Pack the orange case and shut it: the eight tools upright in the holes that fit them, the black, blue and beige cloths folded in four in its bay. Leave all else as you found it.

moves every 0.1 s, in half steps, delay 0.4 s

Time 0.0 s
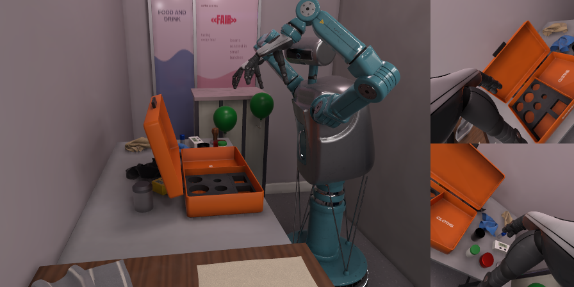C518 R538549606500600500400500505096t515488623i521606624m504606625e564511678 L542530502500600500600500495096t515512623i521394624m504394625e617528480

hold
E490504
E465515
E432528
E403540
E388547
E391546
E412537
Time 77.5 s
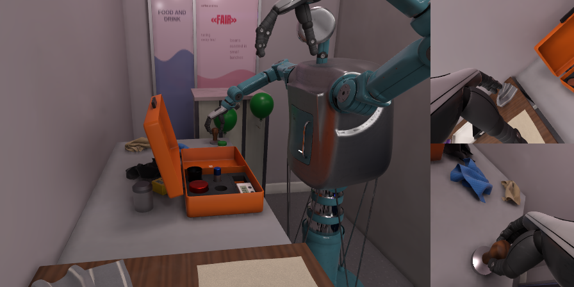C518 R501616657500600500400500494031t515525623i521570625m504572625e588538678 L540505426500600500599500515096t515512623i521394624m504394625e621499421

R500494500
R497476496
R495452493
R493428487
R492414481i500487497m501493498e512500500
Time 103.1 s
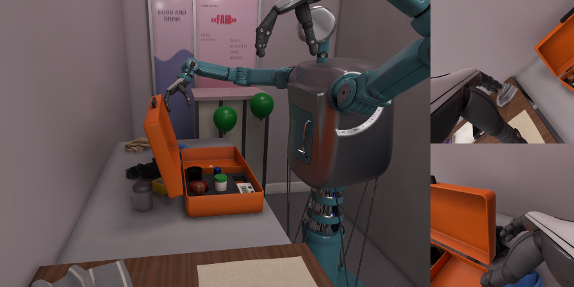C518 R458568596529573438404521480075t515501624i521592625m504592625e536545657 L540504426500600500599500515096t515512623i521394624m504394625e621499421

R465496478
R481498487
hold
R498500500
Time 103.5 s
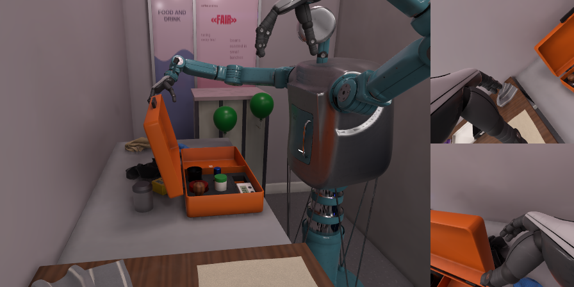C518 R444565591529568432405526486075t515501624i521592625m504592625e524542642 L540505426500600500599500515096t515512623i521394624m504394625e621499421

hold
hold
R500500492t500504500i500497500m500497500
R503502485i500498500m500499500
R505502475t500509500i500494500m500497500
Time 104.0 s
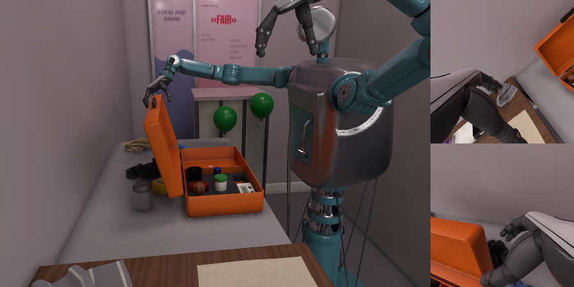C518 R441564589528568432404526486075t515501624i521592625m504592625e520540635 L540504426500600500599500515096t515512623i521394624m504394625e621499421

R504502471t500502500i500499500m500499500
R506502468t500507500i500495500m500497500
R506502470t500498500i499500500
R505502475i499500500
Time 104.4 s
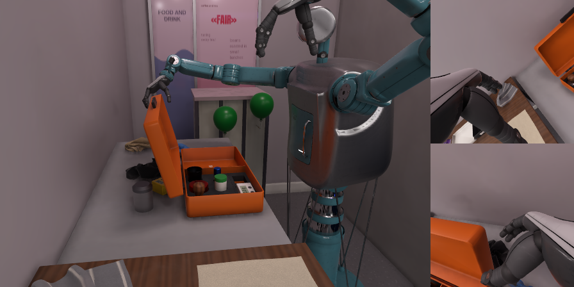C518 R441564587528568432404526486071t515504624i521590625m504590625e520540635 L540504426500600500599500515096t515512623i521394624m504394625e621499421

R504502479i500501500
R502502481
R501502485
hold
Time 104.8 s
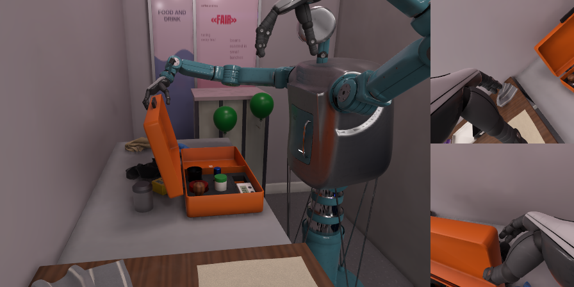C518 R442565581528568433404526486062t515509624i521586625m504588625e520541635 L540505425500600500599500515096t515512623i521394624m504394625e621499421

hold
hold
Rt500506500i500494500m500495500
Rt500512500i500489500m500489500
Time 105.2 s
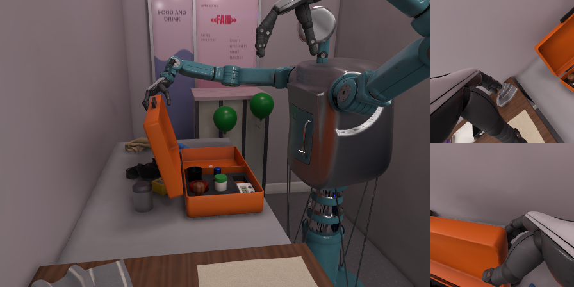C518 R442565577528568433404526486066t515506624i521587625m504587625e520542635 L540505426500600500599500515096t515512623i521394624m504394625e621499421

Rt500512500i500488500m500488500
Rt500511500i500488500m500488500
Rt500510500i500495500m500490500
Rt500504500i500495500m500496500
Rt500502500i500501500m500502500
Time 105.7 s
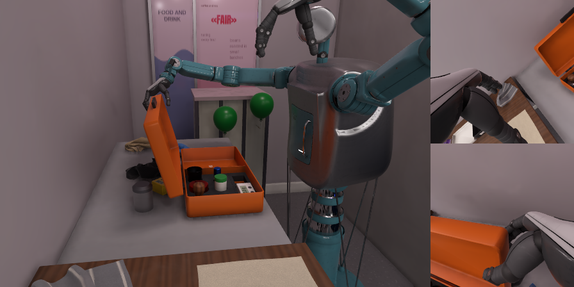C518 R442565577528568433404526486056t515511624i521582625m504583625e520542635 L540505426500600500599500515096t515512623i521394624m504394625e621499421

Ri500497500m500499500
Rt500505499i500495499m500497499
Rt500508498i500491498m500494499
hold
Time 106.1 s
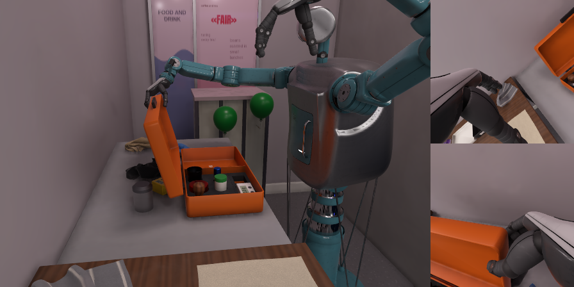C518 R442565577528568432404526486036t515522624i521573626m504573625e520542635 L540505426500600500599500515096t515512623i521394624m504394625e621499421

Rt500508499i500491499m500494499
hold
Rt500507499
Ri499492498
R506496501500498502500
R515494501499498506500
R523492504498500509500
R527490505498500511500
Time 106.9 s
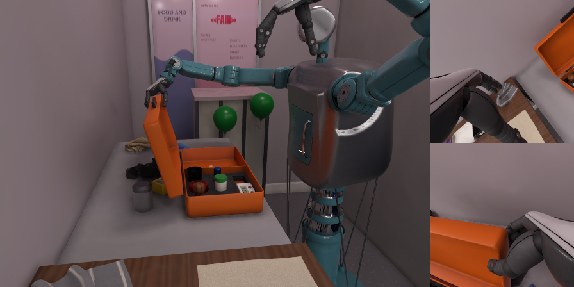C518 R442565577528568432404526487033t516524624i522571626m504572625e520542635 L540505425500600500599500515096t515512623i521394624m504394625e621499421

R529490504498498513500
R532490506497498515500
R536492505497498517500e536502548
R538492507497500517500
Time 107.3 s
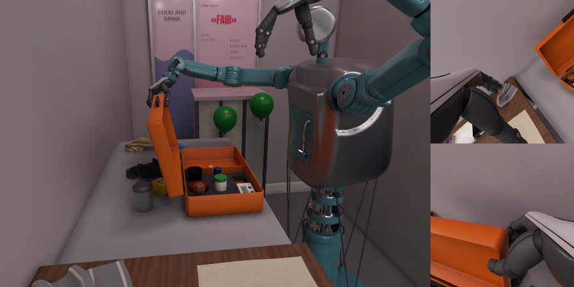C518 R445564577524569432403520487033t516524624i521571625m504572625e522543639 L540505426500600500599500515096t515512623i521394624m504394625e621499421

R540492506495500517500
R540494506496498519500
R540496506498498519500
R542498506498498519500
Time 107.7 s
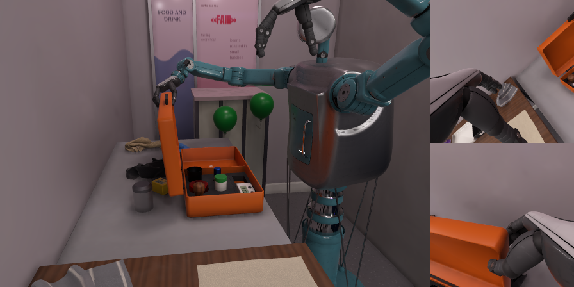C518 R452562578515571431401508486033t515524624i521571625m504572625e529544649 L540504426500600500599500515096t515512623i521394624m504394625e621499421

R542498506496498519500
R540500506496498519500
R538502507497498517500
R536502505499500515500
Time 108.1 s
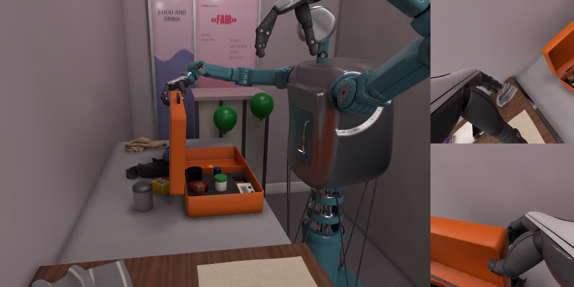C518 R459561579505571430401493486033t515524624i521571625m504572625e538545658 L540505425500600500599500515096t515512623i521394624m504394625e621499421

R532504506499500515500
R530504506497498515500
R527504505498498513500
R523504504498498511500
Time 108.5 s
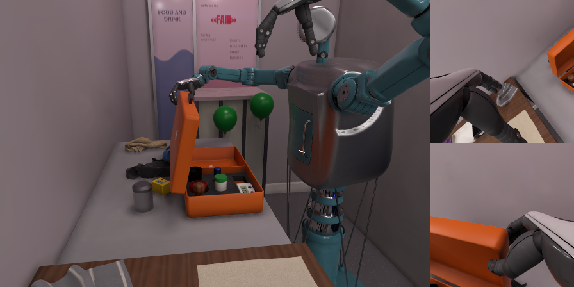C518 R467562580495569428403478486033t515523624i521571625m504572625e547546665 L540505425500600500599500515096t515512623i521394624m504394625e621499421

R517502503499498506500
hold
hold
hold
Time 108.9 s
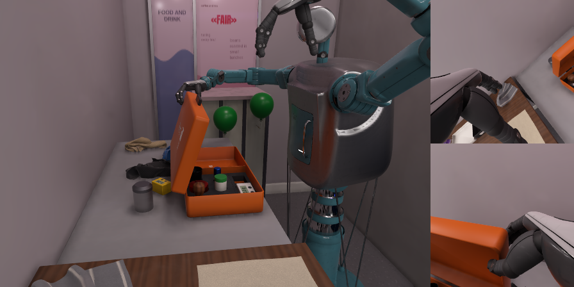C518 R473563581487567427406468487033t515523624i521571625m504572625e554545669 L540505425500600500599500515096t515512623i521394624m504394625e621499421

R507502503498500502500
R515504503500500508500
R521506504500500510500
R525508505498500511500t499508499
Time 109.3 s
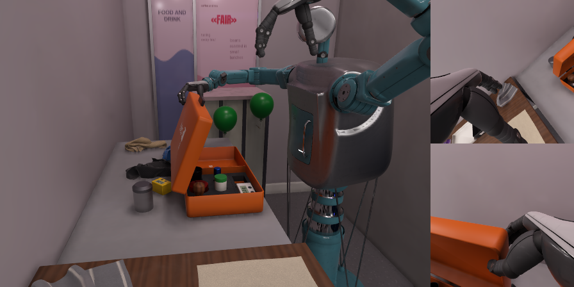C518 R474563581486566427407465486033t515523624i521571625m504571625e556545670 L540505425500600500599500515096t515512623i521394624m504394625e621499421

R528510507498500513500
R530510506499498515500
R527512505499498515500
R525512505498500513500
